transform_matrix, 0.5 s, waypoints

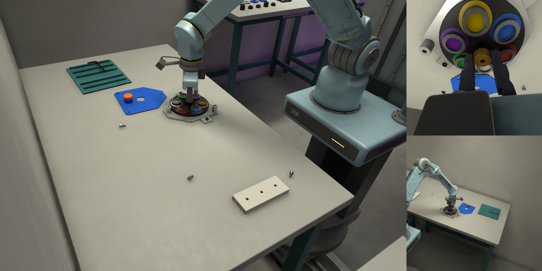R 504 -209 49, 1 1 -100, 51 86 1, 22. Base. Camera 924 502 543, -44 -65 -62, -85 52 6
matrix: -0.862 0.507 0.012 0.504 0.508 0.862 0.006 -0.209 -0.008 0.011 -1.000 0.049; gripper: 0.022
base: 0.000 0.000 0.000

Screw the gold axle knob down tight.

matrix: -0.709 0.705 0.014 0.502 0.705 0.709 0.002 -0.207 -0.008 0.012 -1.000 0.048; gripper: 0.012
